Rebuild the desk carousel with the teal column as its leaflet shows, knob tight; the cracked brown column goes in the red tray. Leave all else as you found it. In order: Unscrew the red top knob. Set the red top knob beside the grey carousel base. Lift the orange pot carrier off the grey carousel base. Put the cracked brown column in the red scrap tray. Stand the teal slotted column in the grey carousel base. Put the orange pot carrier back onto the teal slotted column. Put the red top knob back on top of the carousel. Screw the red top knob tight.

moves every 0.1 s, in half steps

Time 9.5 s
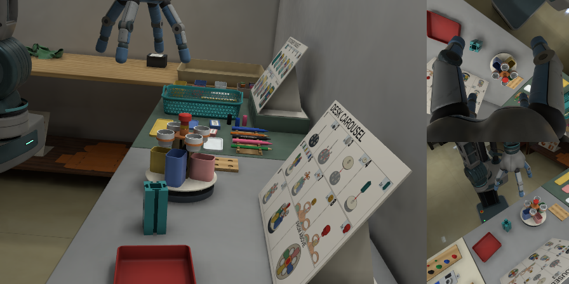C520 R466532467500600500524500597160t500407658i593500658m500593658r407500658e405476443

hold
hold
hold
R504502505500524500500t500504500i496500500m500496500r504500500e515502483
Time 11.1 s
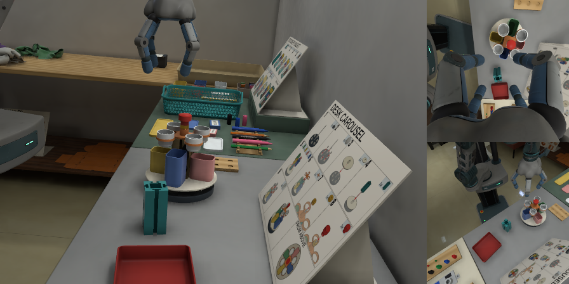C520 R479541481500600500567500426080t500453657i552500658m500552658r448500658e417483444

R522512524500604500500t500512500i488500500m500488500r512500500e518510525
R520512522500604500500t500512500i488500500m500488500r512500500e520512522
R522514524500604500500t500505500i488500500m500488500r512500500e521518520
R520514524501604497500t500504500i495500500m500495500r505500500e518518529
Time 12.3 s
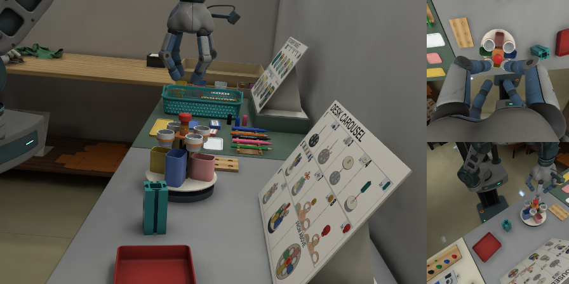C520 R489546492500600500422500438045t500467657i531500657m500531657r469500657e428490458

hold
R502520499500502500500t500501500m500501500r499500500
R500542500500508500500t500505498i493500498m500494498r506500498
R500564500500514500500t500503500i497500500m500497500r503500500
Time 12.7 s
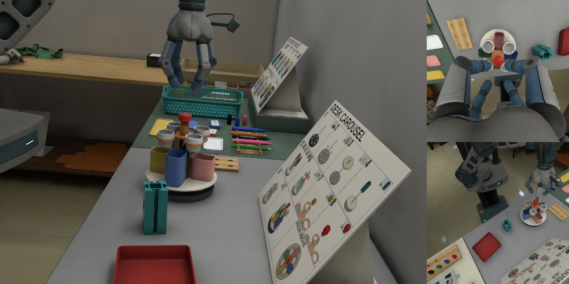C520 R489552492500600500419500441042t500470657i530500657m500530656r470500656e428494458

R500576500500516500500t500505498i492500497m500492497r508500497
R500580500500514500500t500498501i501500501m500502501r498500501
R500574500500512500500t500504499i493500498m500493498r507500498
R500556500t500498501i503500502m500504502r496500502
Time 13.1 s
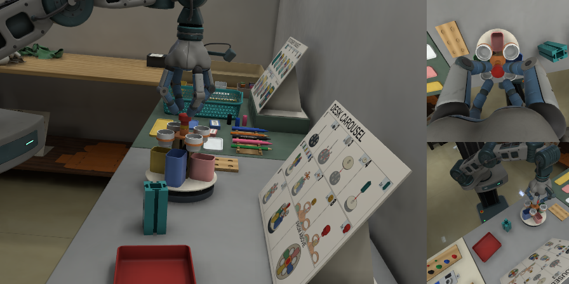C520 R489568492500600500414500449035t500472657i526500656m500526656r474500656e428510461

R500538500t500503499i496500499m500496499r504500499
R500520500t500502501i499500502m500499502r501500502
Rt500503501i497500501
Rt500503501i498500501m500498501r502500501
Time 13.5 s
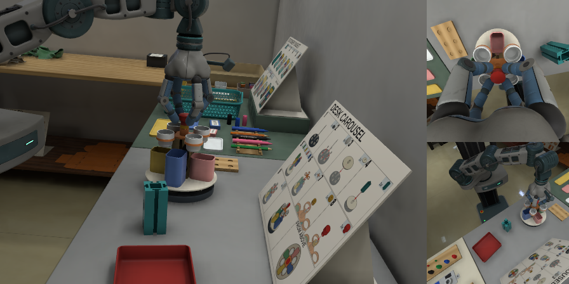C520 R489572492500600500414500449033t500474657i525500657m500526657r474500657e428516461

R500500500t500504500i495500500m500496500r504500500
Rt500505500i501500500m500495500r505500500
Rt500501500i499500500m500499500r501500500
Rt500506497i489500495m500490495r510500495
Rt500511494i481500491m500483491r517500491
hold
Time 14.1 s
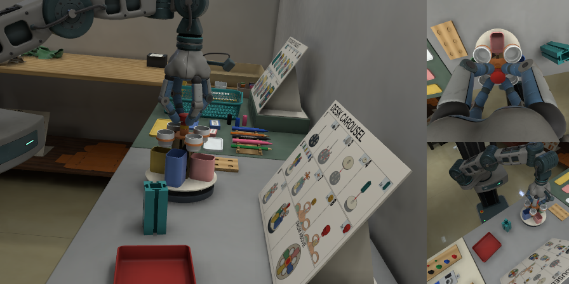C520 R489572492500600500414500449027t500477657i523500657m500523657r477500657e428516461

hold
R500498500500450500500
R500498500500400500500
R500498500500380500500i482500491m500483491r517500491
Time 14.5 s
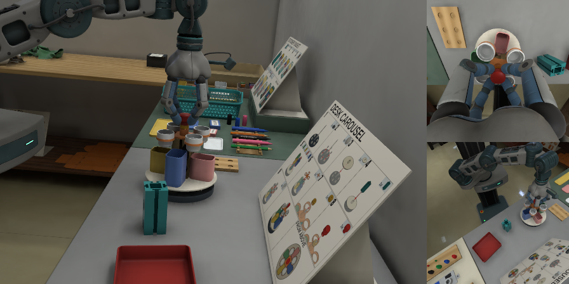C520 R489572492500600499437500422026t500477657i523500657m500523657r478500657e428515460

R500498500500378500500t500512494i479500489m500481490r519500490
R500498500502378499500t500513494i477500488m500478489r521500489
R500498500503378501500t500514493i476500487m500477488r522500488
R502498499500378500500
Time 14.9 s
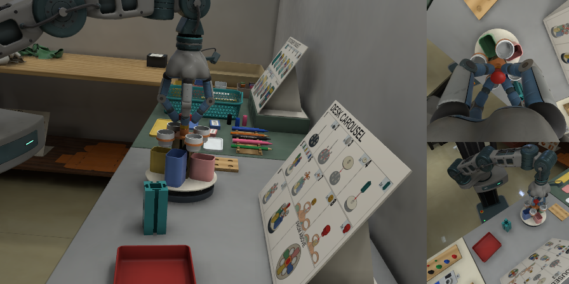C520 R489572492500600500521500402026t500478656i523500657m500522657r478500657e427515456

R500498500500378500500e507454484
R500498500500380500500e500452489
R500498500500380500500
R500498500500378500500
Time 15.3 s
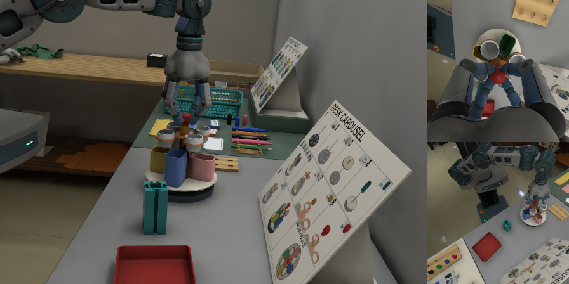C520 R489572492500600500589500455025t500478656i522500657m500522657r478500657e427508454

R500498500500378500500e504502500
R500498500500378500500
R500498500500378500500
R500498500498378501500
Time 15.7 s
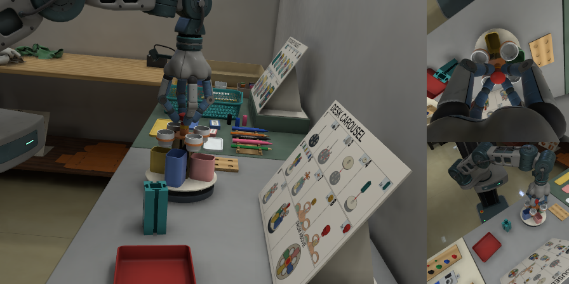C520 R489572492500600500591499542025t500478656i522500657m500522657r478500657e427507453

R500498500498378501500e501502504
R500498500500378500500
R500498500500378500500
R500498500500378500500e500502500
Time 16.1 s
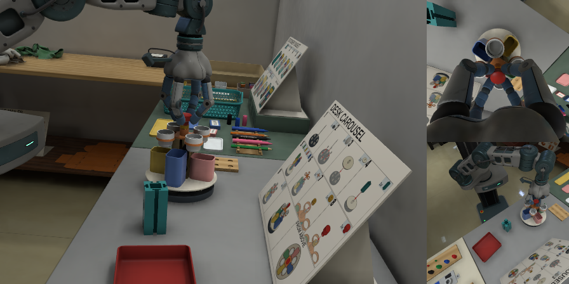C520 R489572492500600500524500597025t500478656i522500657m500522657r478500657e428507453

R498498501500378500500
R498498501500376500500
R500498500499376498500t500510495i482500491m501483491r517500491
R500498500499378498500t500504499i494500498m500494498r506500498
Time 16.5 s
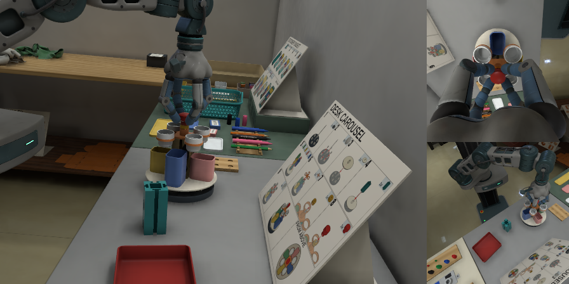C520 R489572492500600500438500578026t500478656i523500657m500522657r478500657e428508453

R500498500500386500500t500499500i501500500m500501500r499500500
R500498500500428500500t500497500i503500500m500503500r497500500
R500498500500482500500t500495500i504500500m500505500r496500500
R498498501499546498500
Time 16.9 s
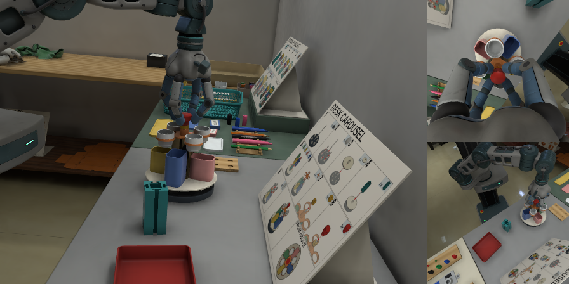C520 R489572492500600500407500537032t500474657i526500657m500526657r475500657e428507453

R500500500500594500500t500498500i503500500r497500500e498506501
R500500500500618500500t500499500i503500500m500502500r497500500
R499502498500624500500t500499500
R498502501500622500500t500498500e498506501
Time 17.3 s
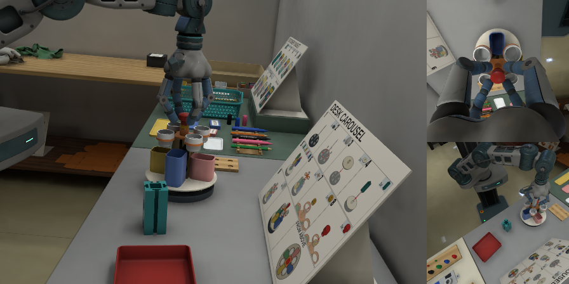C520 R489572492500600500460500592038t500472657i529500657m500529657r471500657e427507454

R500500500500622500500m500501500r499500500
R500498500501622502500
R502498499501622502500
R499502498500622500500e500498500
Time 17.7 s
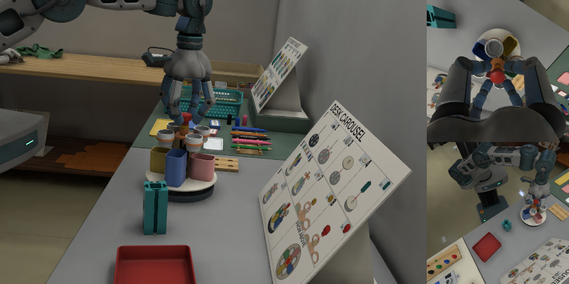C520 R489572492500600500537500593040t500470657i530500657m500530657r470500657e428508454

R500500500500622500500
R500498500500622500500
R502498499500622500500
R500500500500622500500
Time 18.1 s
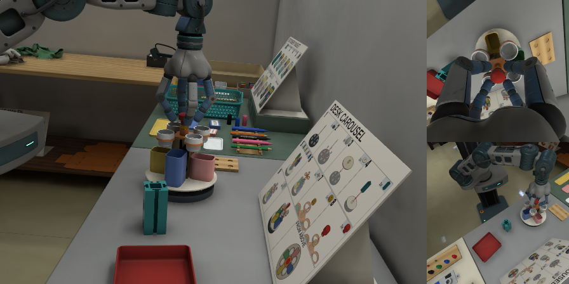C520 R489572492500600500598500518040t500470657i530500657m500530657r470500657e428507454

R500500500502622499500e499504496
R499500498502622499500
R499500498500622500500e497504499
R500502500500622500500
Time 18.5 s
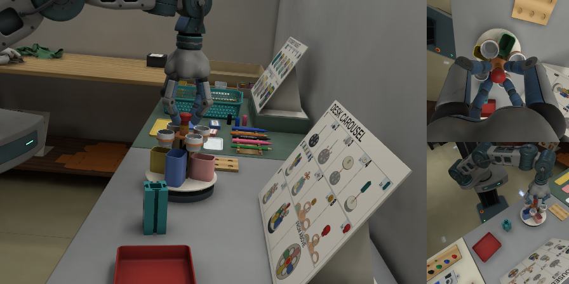C520 R489572492500600500576500435040t500470657i530500657m500530657r470500657e427508454

R501502502500622500500
R500500500500622500500
R500498500500622500500
R500498500500622500500
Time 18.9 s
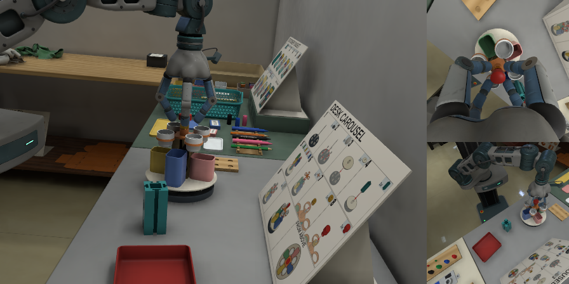C520 R489572492500600500496500400040t500470657i530500657m500530657r470500657e428508454

R499500498500618500500t500503500i495500500m500495500r504500500
R499500498500596500500
R500500500500572500500t500503500m500495500r504500500e498510501
R501500502499560498500t500504500i495500500m500495500r504500500
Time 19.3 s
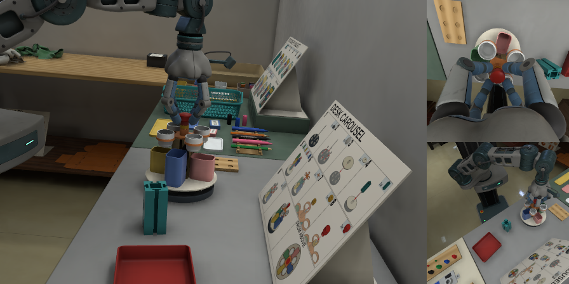C520 R489572492500600500431500427033t500473657i525500657m500525657r474500657e428510454

R500500500500556500500i495500500m500495500r504500500e497538510
R498500501500538500500t500504501i495500500m500499500r502500500
R498502501500514500500t500504501i500500499r499500500
R499502503500462500500t500504498i492500496m500492496r508500496e498506507
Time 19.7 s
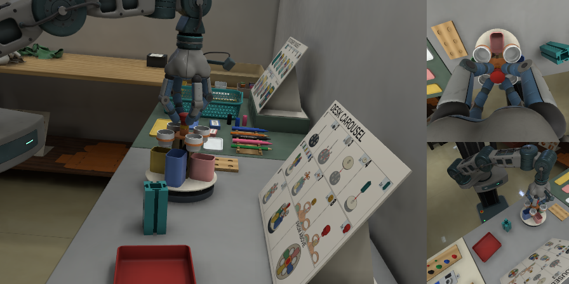C520 R489571492500600500414500449029t500476658i523500658m500524658r475500658e427514455

R500502500500412500500t500509495i483500492m500482492r518500492
R498500501500384500500t500514491i474500486m500474486r525500487
R500500500500376500500i476500487m500475487e502446484
R500498500500376500500t500513493r523500488
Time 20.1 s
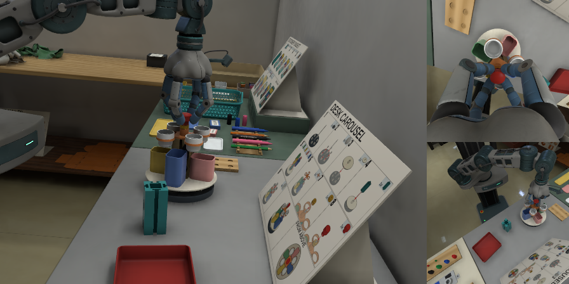C520 R489572492500600500472500404026t500477656i522500657m500522657r477500657e428511454

R498498501500378500500
R498498501500378500500
R498498501500378500500
R498498501500376500500e500498500
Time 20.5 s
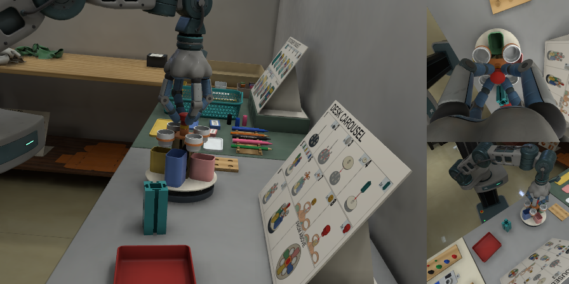C520 R489572492500600500557500418026t500477656i522500657m500522657r477500657e427506454

R499498498500376500500
R499498498501378502500
R499498498501378502500e504502494
R499498498500378500500
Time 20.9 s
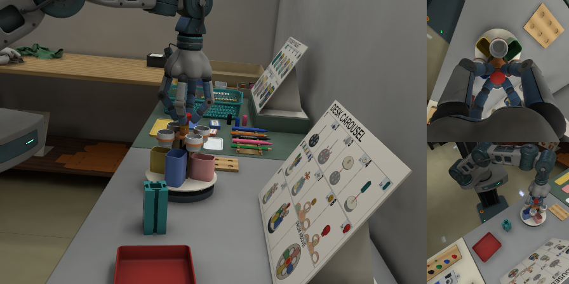C520 R489572492500600500600500494026t500477656i522500657m500522657r477500657e428506453

R499498498500378500500
R500498500498378501500
R500498500498378501500e499500503
R500498500500378500500
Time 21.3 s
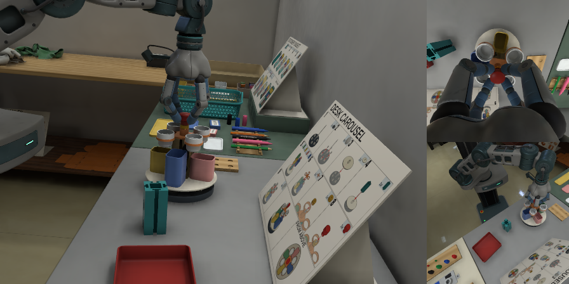C520 R489572492500600500574500567026t500477656i522500657m500522657r477500657e428506454

R500498500500378500500e503502501
R500498500500378500500
R500498500500378500500
R500498500498378501500
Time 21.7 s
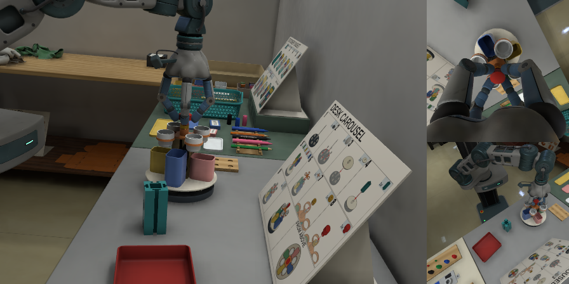C520 R489572492500600501483499599026t500477656i522500657m500522657r477500657e428506453

R500498500499378498500t500511495i480500490m500480490r520500491e497502503
R500498500499378498500t500505498i491500496m500491496r508500496
R500498500500380500500t500499500i501500500m500501500r499500500
R500498500500418500500t500497500i503500500m500503500r497500500
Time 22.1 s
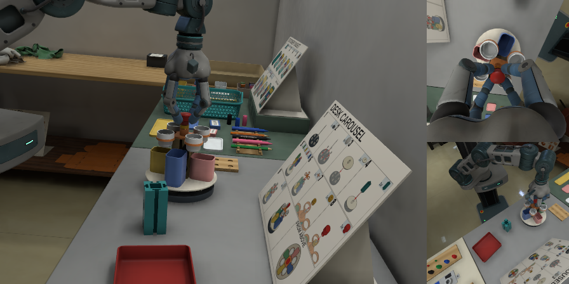C520 R489572492500600500419500558027t500477656i522500657m500523657r476500657e428505453

R500498500500466500500t500496500i504500500m500504500r496500500
hold
Ri503500500m500503500
R500502500499504498500t500499500i503500500m500503500r498500500
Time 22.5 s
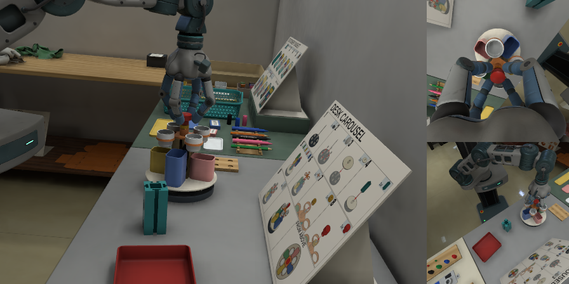C520 R489571492499600500406499535035t500473656i527500657m500527657r473500657e428505453

R500500500499540498500t500498501i503500500m500503500
R500500500500588500500r498500500e500506500
R500500500500614500500
R500500500500622500500t500499500
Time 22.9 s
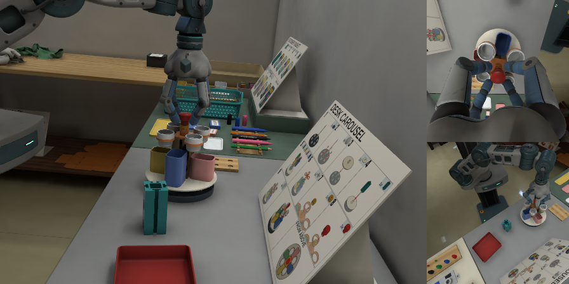C520 R489571491500600500437500578040t500471657i529500657m500530657r471500657e428506454

R498498501500622500500t500499500
R500500500500622500500e501508502
R500500500501622502500
R500500500501622502500
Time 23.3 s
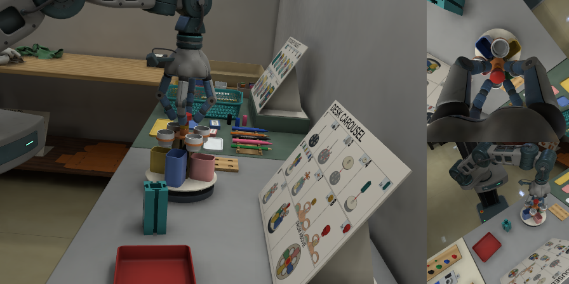C520 R489571492500600500521500598041t500470657i530500657m500530657r470500657e428507454

R501500497500622500500
R500502500500622500500e497500497
R500500500500622500500
R500500500500622500500
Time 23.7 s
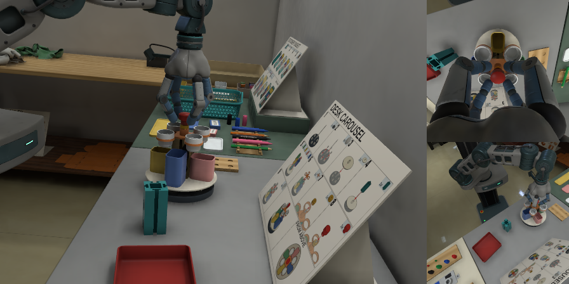C520 R489571492500600500590500544041t500470657i530500657m500530657r470500657e428506454

R500500500502622499500e501504497
R500500500502622499500
R499500498500622500500e500504500
R500500500500622500500
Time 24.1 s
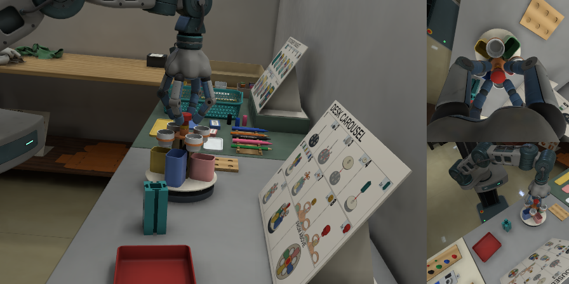C520 R489571492500600500590500457041t500470657i530500657m500530657r470500657e428506454

R500500500500622500500
R500498500500622500500
R500500500500622500500e497506499
R500500500500622500500
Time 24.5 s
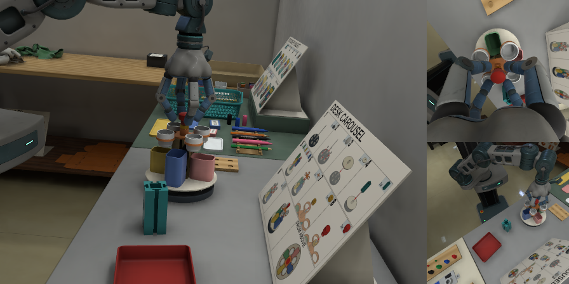C520 R489571492500600500523500403041t500470657i530500657m500530657r470500657e428507454

R500500500500622500500
R500500500500620500500t500503500i497500500m500497500r502500500
R500500500500598500500t500505500i496500500m500495500r504500500e497504497
R500498500499570498500i496500500
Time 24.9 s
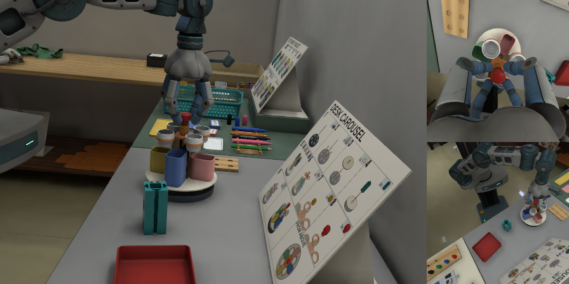C520 R489571492500600500443500418036t500473657i528500657m500528657r472500657e428508454

R500500500500552500500t500505500i496500500m500495500r504500500
R500500500500546500500t500505500i496500500m500495500r504500500e497522503
R499500498500546500500t500505500i495500500m500495500r504500500e495548510
R498500501500534500500t500499500i498500500m500501500r499500500
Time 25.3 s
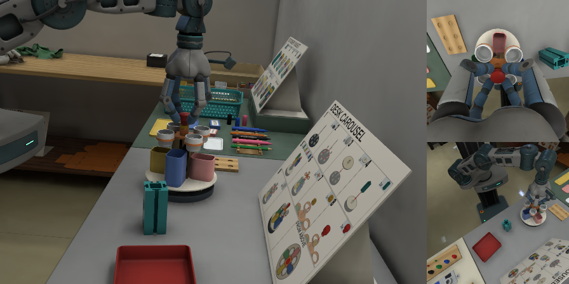C520 R489571492500600500417500444029t500476658i524500658m500524658r475500657e427513455

Rt500507497i491500496m500490495r508500496
R500502500500472500500t500513494i482500491m500481491r517500492e499502503
R500500500500420500500t500515493i480500489m500478489r520500490
R500500500500388500500t500512494i483500491m500482491r516500492
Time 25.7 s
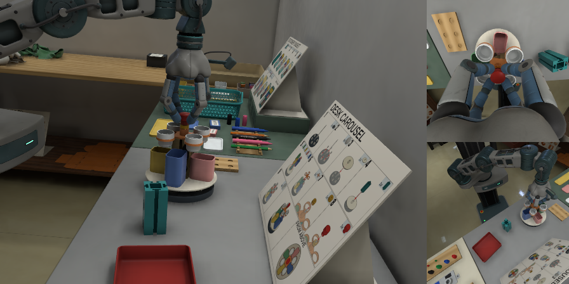C520 R489571492500600500430500429026t500478657i522500657m500523657r477500656e427515455

R500500500500378500500t500513493i481500490m500480489r518500491e499454487
R500498500500378500500t500515493i479500489m500477488r520500490e500448494
R500498500500378500500t500515492i478500488r521500489
R500498500500378500500
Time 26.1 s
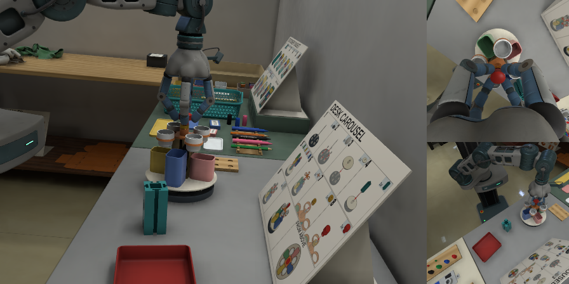C520 R489571492500600500512500401026t500478657i522500657m500523657r477500656e428507454

R500498500500378500500
R499498498500376500500e500502500
R499498498500376500500
R500498500500378500500
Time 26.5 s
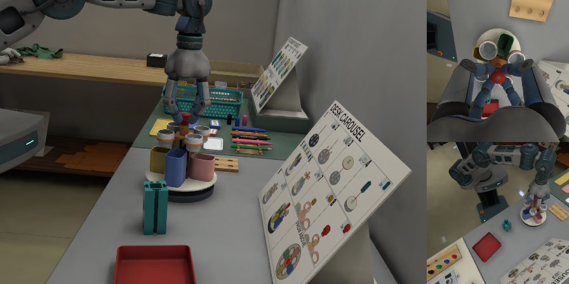C520 R489571492500600500585500448026t500478657i522500657m500523657r477500656e427506454

R500498500500378500500e499498498
R500498500500378500500
R500498500500378500500e502502499
R500498500501378502500
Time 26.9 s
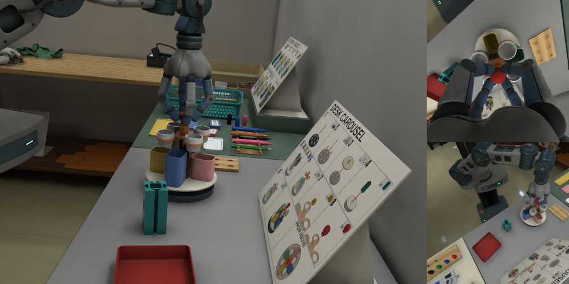C520 R489571492500600500594500534026t500478657i522500657m500522657r477500656e427506453

R500498500500378500500
R500498500498378501500
R500498500498378501500e502502506
R500498500500378500500
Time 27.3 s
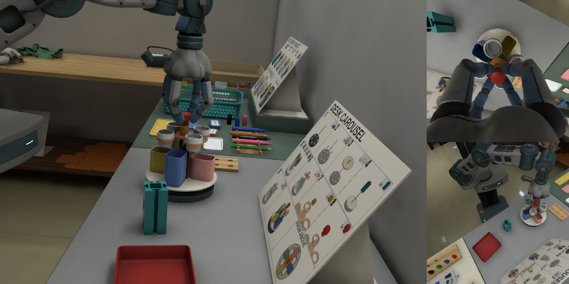C520 R489571492500600500532500595026t500478657i522500657m500522657r477500656e428506453

R500498500500378500500
R500498500500378500500e501504502
R500498500500376500500t500514493i479500489r519500490
R500498500499376498500t500507497i489500495m500489495r510500496
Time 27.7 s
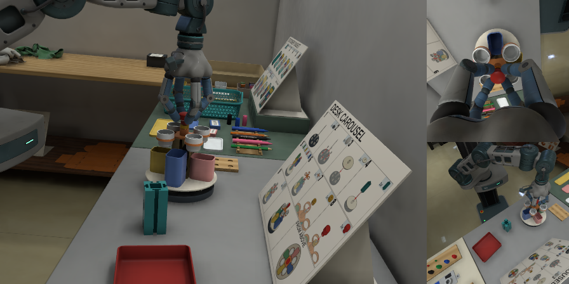C520 R489571492499600500446499584026t500478657i522500657m500523657r477500656e428506453

R500498500499378498500t500499500i501500500m500501500r499500500
R500498500500410500500t500498500i502500500m500502500r498500500
R500498500500458500500t500496500i504500500m500504500r496500500
R498500501500520500500t500496500i504500500m500504500r496500500
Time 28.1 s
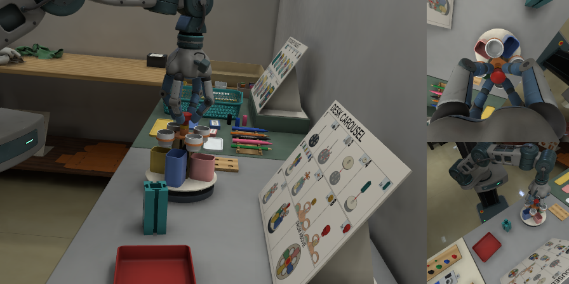C520 R489571492500600500407500535031t500475657i525500657m500525657r475500657e428505453

R498500501500578500500t500497500i503500500r497500500e497506499
R500500500500612500500t500498500i503500500m500503500
R500500500500622500500t500498500r499500500e501506502
R500500500500622500500r499500501
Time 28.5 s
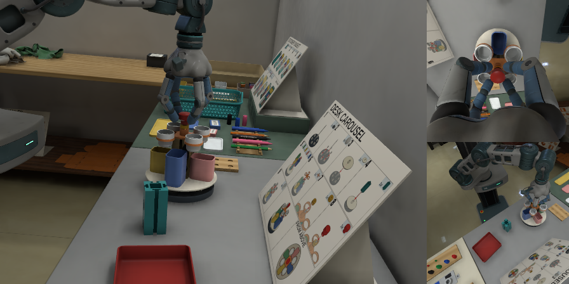C520 R489571492500600500442500582038t500472657i528500657m500529657r472500657e428506453

R499500498500622500500r498500501
R500500500500622500500i501500500e501504502
R500500500501622502500
R500500500501622502500
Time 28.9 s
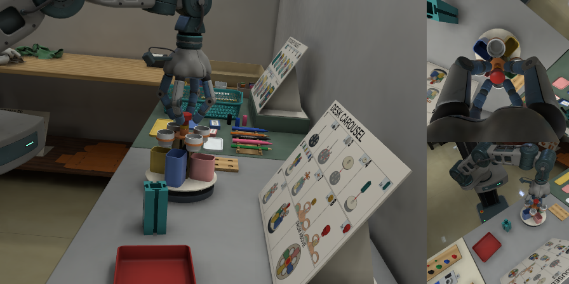C520 R489571492500600500538500592040t500470657i530500657m500530657r470500657e428506453

R502498499500624500500e497500499
R500500500500622500500
R500500500500622500500
R499502498500622500500
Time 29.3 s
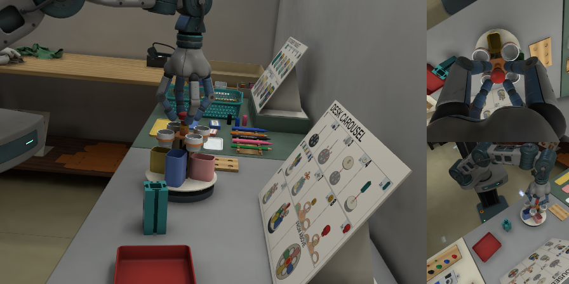C520 R489571492500600500596500527040t500470657i530500657m500530657r470500657e428506454

R500500500500622500500
R500500500502622499500e501506497
R500500500502622499500
R499500498500622500500e497506499
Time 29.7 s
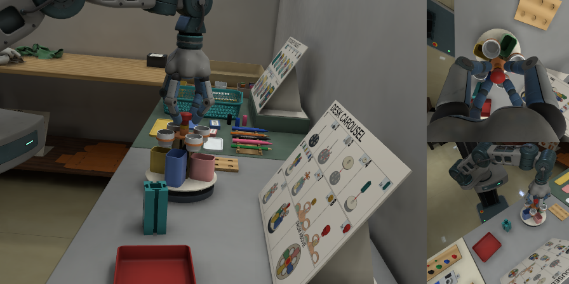C520 R489571492500600500581500442040t500470657i530500657m500530657r470500657e427506453

R500498500500622500500
R500500500500622500500
R500500500500622500500
R500500500500622500500
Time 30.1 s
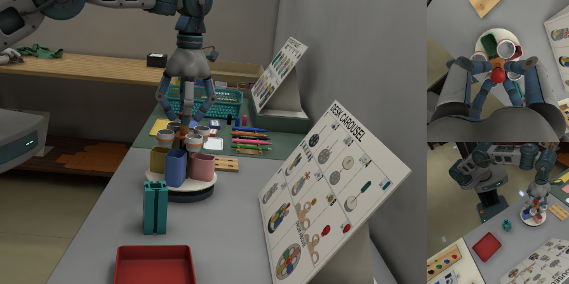C520 R489571492500600500505500400040t500470657i530500657m500530657r470500657e428507454

R500500500500622500500m500499500r501500500
R500500500500604500500t500504500i496500500m500495500r505500500e497506497
R500498500500574500500
R500500500500554500500i496500500m500495500r505500500
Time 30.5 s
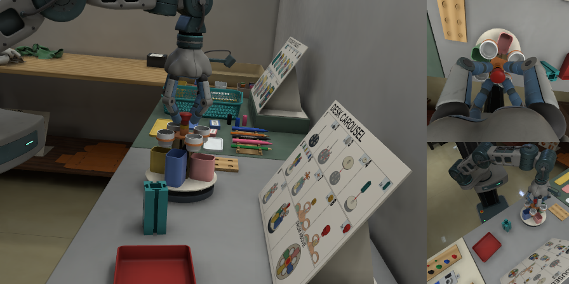C520 R489571492500600500436500423034t500473657i527500657m500526657r473500658e428508454

R500500500499546498500t500504500i496500500m500495500r505500500
R500500500499546498500i496500500m500495500r505500500
R500500500500538500500t500504501i496500501m500501500r500500499
Rt500501499i498500499m500496498r504500498
